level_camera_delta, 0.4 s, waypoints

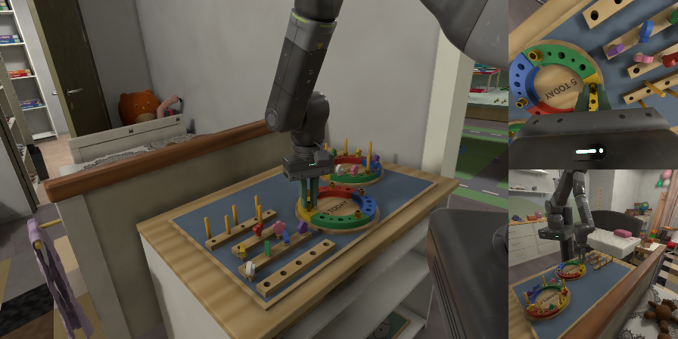R 101 376 665, 0 100 0, -97 0 -25, 14. Base. Camera 439, -3 39 92, 100 9 0

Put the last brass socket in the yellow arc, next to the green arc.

R500510500500500500486
